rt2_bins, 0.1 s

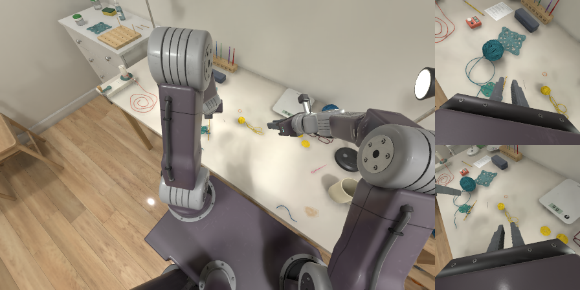R 493 120 910, 27 58 -76, 90 -43 0, 18. L 409 397 881, 43 36 -83, 65 -76 0, 20. Camera -4 42 1486, 41 31 -86, 59 -81 0

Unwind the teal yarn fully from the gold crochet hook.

0 128 128 120 128 128 128 213 128 128 120 128 128 128 208
